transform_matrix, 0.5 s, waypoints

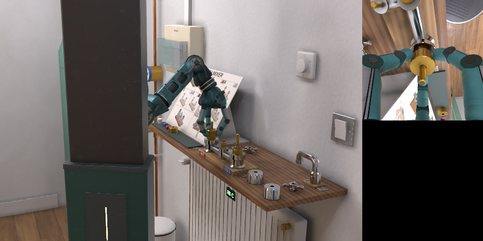R 258 -267 1042, 1 0 -100, 21 98 0, 38, tips 0 -26 153, 23 13 153, -25 14 152. Base. Camera -1248 -334 1458, 96 11 -24, 12 -99 0
matrix: -0.979 0.205 0.010 0.258 0.205 0.979 -0.004 -0.267 -0.011 -0.002 -1.000 1.042; gripper: 0.038; thumb: 0.000 -0.026 0.153; index: 0.023 0.013 0.153; middle: -0.025 0.014 0.152
base: 0.000 0.000 0.000

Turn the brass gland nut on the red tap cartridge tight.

matrix: -0.979 0.206 0.006 0.258 0.206 0.979 0.001 -0.267 -0.006 0.002 -1.000 1.041; gripper: 0.057; thumb: 0.000 -0.036 0.152; index: 0.031 0.018 0.152; middle: -0.031 0.018 0.152
